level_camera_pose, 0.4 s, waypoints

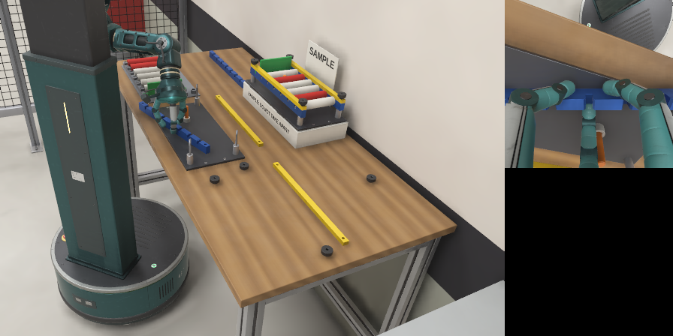R -205 735 1266, 0 100 0, -25 0 97, 32, tips 0 -29 153, 26 15 153, -12 7 155. Base. Camera 756, 4 57 82, 100 -7 0
R449684567500600500475500597032t500500500i500500500m500500500 B500500500

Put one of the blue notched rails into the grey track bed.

R449682566500600500475500597017t500504498i495497496m514492492
